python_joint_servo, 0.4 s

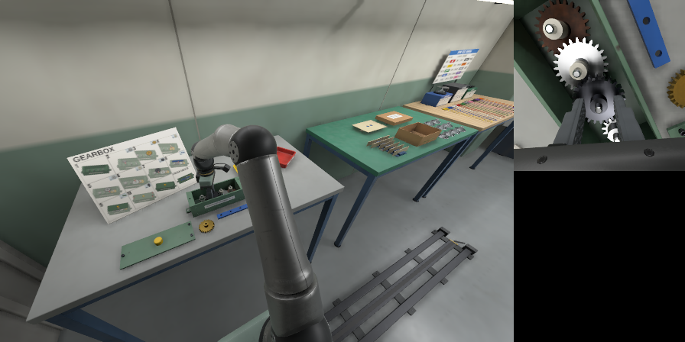R joints 8 39 18 86 -14 57 -54, 620 39 65, 0 0 -100, -92 39 0, 32. Torso joints 487. Base. Camera 10 112 651, 70 -35 -62, -45 -90 0
arm.servo_j([0.145, 0.674, 0.317, 1.504, -0.236, 1.003, -0.937])
arm.gripper.move(0.032)
torso.move(0.487)
base.move(0.000, 0.000, 0.000)

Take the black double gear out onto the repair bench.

arm.servo_j([0.147, 0.674, 0.317, 1.511, -0.238, 0.994, -0.939])
